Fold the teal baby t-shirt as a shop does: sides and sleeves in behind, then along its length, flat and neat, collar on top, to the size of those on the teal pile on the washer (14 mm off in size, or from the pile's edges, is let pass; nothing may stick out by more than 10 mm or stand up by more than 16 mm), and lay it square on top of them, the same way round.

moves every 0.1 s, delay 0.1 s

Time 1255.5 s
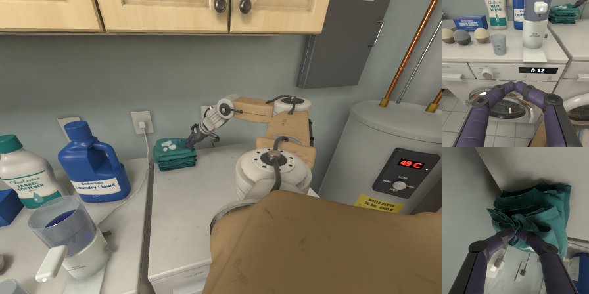C533 R465604424441570541481538409000t500491647i500507648e549547361 L422612241469541586594500535000t500507645i500493646e460613135 E425532

hold
hold
hold
Li500503498
hold
hold
Li500503499
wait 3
R501499498501499500500
R502500497502499500500
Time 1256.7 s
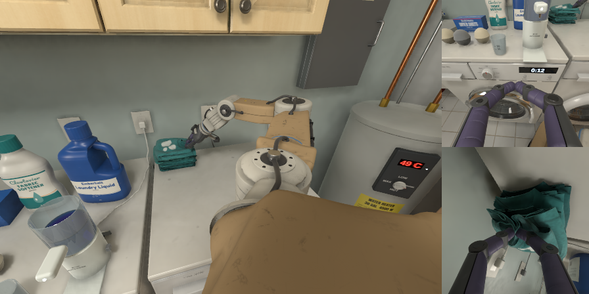C533 R465604424441569542481538410000t500491647i500507648e550547361 L422612241469541586594500535000t500507645i500493646e460613135 E425532

R502501497502500500500
R501500497502500501500
R501500498t500518491i500474486
R501500498497499499500t500512493i500481490
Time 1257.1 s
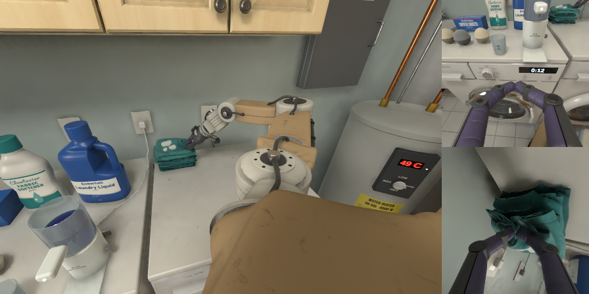C533 R465605423441568543481540410000t500491647i500507648e551547360 L422612241469541586594500535000t500507645i500493646e460613135 E425532

R500499498492499497500t500502497i500496496
R500498498489499497500t500495499i500506499
R500497498489499497500t500494500i500508500
R500497498489499497500t500494500i500508500
